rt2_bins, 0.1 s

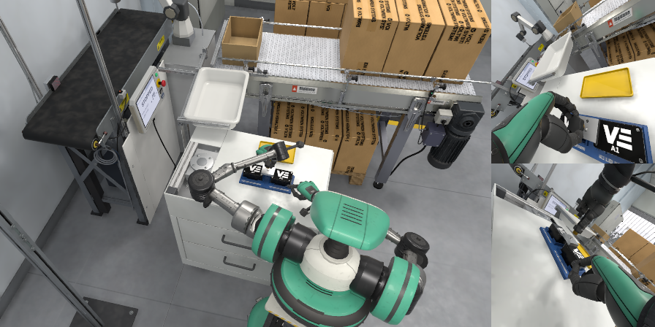R 396 240 33, 18 30 -94, 49 80 35, 0, tips 32 78 95, 28 106 124, 5 40 64, -10 37 58, -22 37 54. L 438 408 117, 0 0 -100, -59 -81 0, 26, tips 16 -28 124, 24 -69 125, 6 -69 125, -10 -43 55, -22 -42 51. Base. Camera -559 -17 1433, 56 30 -77, 49 -87 1

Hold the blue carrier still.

0 128 128 128 128 128 128 255 128 128 128 128 128 128 128 128 128 128 128 128 128 128 128 128 128 128 128 128 129 225 128 128 128 128 128 128 128 128 128 128 128 128 128 128 128 128 128 128
